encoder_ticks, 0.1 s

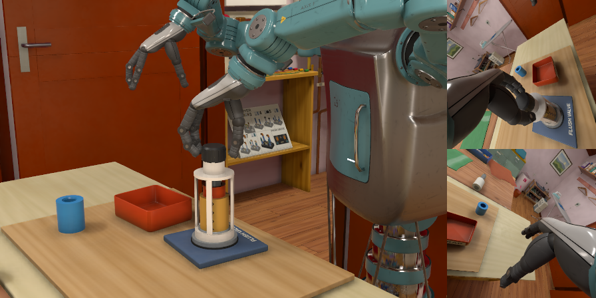R joints 95 44 -63 116 62 -98 63, 526 -182 260, 0 0 -100, 100 0 0, 96, tips 15 -12 123, 21 106 124, 4 106 125. L joints 137 54 -126 127 77 -46 48, 471 174 194, 0 0 -100, -86 51 0, 50, tips 15 -14 124, 21 -79 125, 5 -80 125. Torso joints 253. Base. Camera 670 1128 447, -21 -94 -25, -98 22 -1
3131,2549,1330,3363,2755,934,2759,96,15,-12,123,21,106,124,4,106,125,3610,2665,619,3497,2925,1523,2591,50,15,-14,124,21,-79,125,5,-80,125,253,0,0,2048

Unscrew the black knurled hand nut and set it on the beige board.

3131,2548,1329,3362,2754,933,2759,96,15,-12,123,21,106,124,4,106,125,3551,2698,670,3420,3146,1566,2166,50,15,-14,125,21,-79,125,5,-80,125,253,0,0,2048
